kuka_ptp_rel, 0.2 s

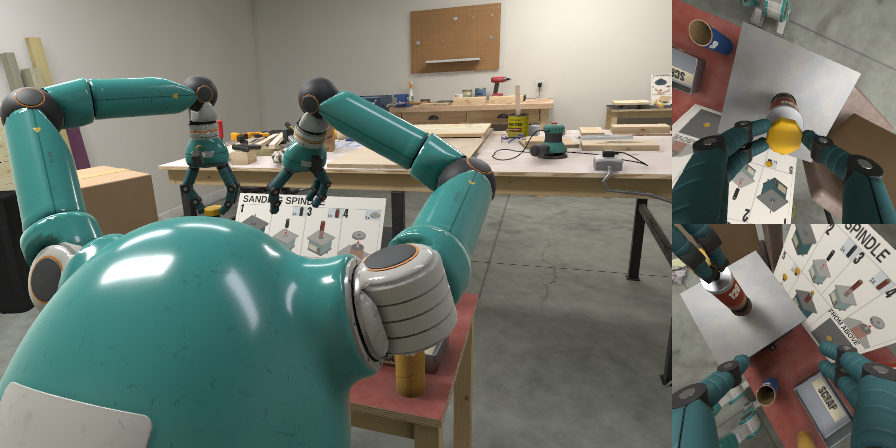R joints 126 36 -47 97 87 -95 120, 484 98 1024, 24 40 -89, 86 -51 0, 76, tips 0 -47 146, 12 46 147, -12 46 147. L joints 8 140 38 97 -47 89 144, 461 283 1013, 1 1 -100, -32 95 1, 32, tips 0 27 145, 12 -22 146, -12 -23 146. Torso joints 324. Base. Camera -422 -381 1279, 88 38 -29, 38 -92 -6

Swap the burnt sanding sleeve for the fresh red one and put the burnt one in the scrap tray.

R: PTP_REL {A1 0.03, A2 -0.01, A3 0.01, A4 0.03, A5 0.01, A6 -0.02, A7 0.05}
R: GRIP(76.2)
L: PTP_REL {A1 1.56, A2 0.65, A3 -2.30, A4 0.39, A5 0.87, A6 -1.02, A7 13.76}
L: GRIP(17.5)
L: SET_thumb({thumb_x 0.0, thumb_y 4.4, thumb_z 1.2})
L: SET_index({index_x 0.0, index_y -2.5, index_z 0.5})
L: SET_middle({middle_x 0.0, middle_y -3.8, middle_z 0.5})
